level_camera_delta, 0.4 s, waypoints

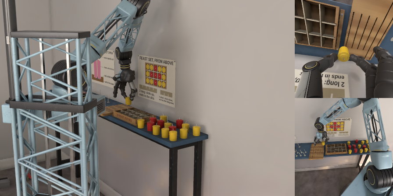R -119 507 2349, 8 99 11, -67 -3 74, 34, tips 0 -30 175, 30 96 176, 0 27 177, -30 95 176. Camera 609, 0 22 98, 100 0 0

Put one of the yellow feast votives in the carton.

R524500442499500500485t500507498i500498501m500489497r500500500
